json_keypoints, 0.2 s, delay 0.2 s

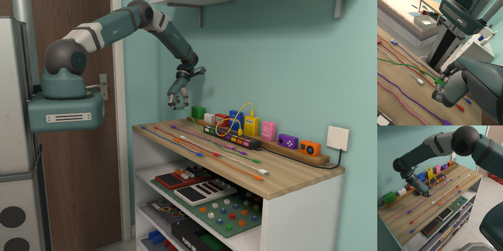R 487 292 108, 15 -16 -98, -93 -35 -9, 4, tips 18 33 106, 18 60 108, 7 44 63. Base. Camera 89 -1000 376, 31 92 -24, 95 -32 1
{"arm": {"points": [469.1, 311.3, 225.3, 498.4, 296.8, 109.2, 475.8, 288.2, 107.1], "thumb": [17.7, 33.0, 106.0], "index": [18.1, 60.0, 107.7], "middle": [6.7, 44.4, 63.2]}, "base": [0.0, 0.0, 0.000]}

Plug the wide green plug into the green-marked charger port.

{"arm": {"points": [466.4, 289.6, 232.2, 508.6, 263.4, 122.5, 489.3, 261.2, 117.4], "thumb": [17.7, 39.4, 102.7], "index": [19.1, 53.6, 104.4], "middle": [6.7, 43.9, 63.9]}}
